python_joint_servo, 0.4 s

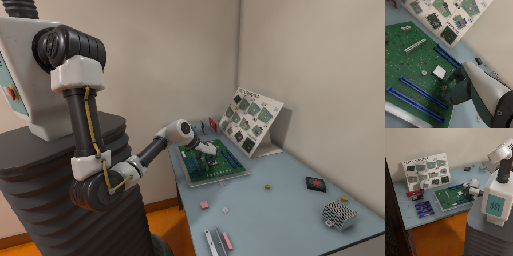R joints -21 15 119 -15 -69 49, 326 -351 52, 3 -3 -100, 79 -62 4, 12, tips 15 27 125, 16 63 126, 6 45 63, -10 41 57, -22 41 52. Torso joints 424. Base. Camera -224 -666 510, 75 52 -41, 55 -84 -6
arm.servo_j([-0.367, 0.265, 2.070, -0.260, -1.208, 0.859])
arm.gripper.move(0.012)
arm.move_thumb(0.015, 0.027, 0.125)
arm.move_index(0.016, 0.063, 0.126)
arm.move_middle(0.006, 0.045, 0.063)
arm.move_ring(-0.010, 0.041, 0.057)
arm.move_little(-0.022, 0.041, 0.052)
torso.move(0.424)
base.move(0.000, 0.000, 0.000)

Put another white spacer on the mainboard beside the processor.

arm.servo_j([-0.357, 0.305, 2.170, -0.222, -1.317, 0.850])
arm.gripper.move(0.011)
arm.move_thumb(0.015, 0.029, 0.125)
arm.move_index(0.015, 0.065, 0.126)
arm.move_middle(0.006, 0.044, 0.069)
arm.move_ring(-0.010, 0.041, 0.064)
arm.move_little(-0.021, 0.040, 0.058)
